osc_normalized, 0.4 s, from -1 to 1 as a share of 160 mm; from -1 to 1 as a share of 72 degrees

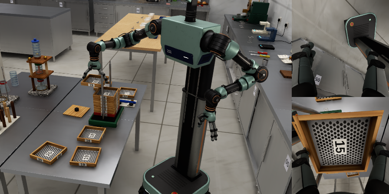R 411 -489 293, 0 -1 -100, 62 -79 1, 126, tips 0 -84 140, 12 80 142, -12 81 142. L 124 280 163, 0 0 -100, -27 -96 0, 126, tips 0 75 145, 12 -74 147, -12 -74 147. Base. Camera 1341 1066 1085, -60 -66 -45, -75 66 4

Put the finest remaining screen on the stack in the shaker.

[-0.262, 0.283, -0.184, 0.005, -0.003, 0.015, -1.00, 0.000, 0.000, 0.000, 0.000, 0.000, 0.000, 0.000, 0.000, 0.000, -0.002, 0.000, 0.000, 0.000, 0.000, 0.000, -1.00, 0.000, 0.000, 0.000, 0.000, 0.000, 0.000, 0.000, 0.000, 0.000, 0.000, 0.000, 0.000]
